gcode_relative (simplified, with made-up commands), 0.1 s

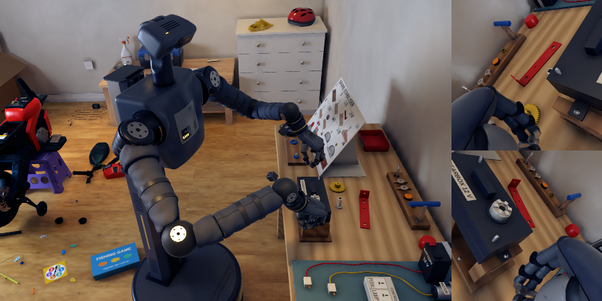R 576 -79 118, 0 0 -100, 65 76 0, 7, tips 15 35 124, 24 57 125, 6 57 126, -10 41 59, -22 41 53. L 500 252 115, 0 0 -100, -99 11 0, 6, tips 15 -35 124, 24 -57 126, 6 -54 125, -10 -42 58, -21 -41 53. Base. Camera 744 -943 990, -38 74 -56, 90 42 -6

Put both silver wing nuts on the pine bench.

T1 G91 G1 X0.1 Y-0.3 Z-22.4 A-0.1 B-0.2 C-0.3 S0.0
T2 G91 G1 X-0.3 Y0.6 Z-22.3 A0.0 B0.0 C-0.2 S0.0
T2 M100 (ring) 0.2 -0.9 -0.6
T2 M100 (little) -0.5 0.1 -1.2
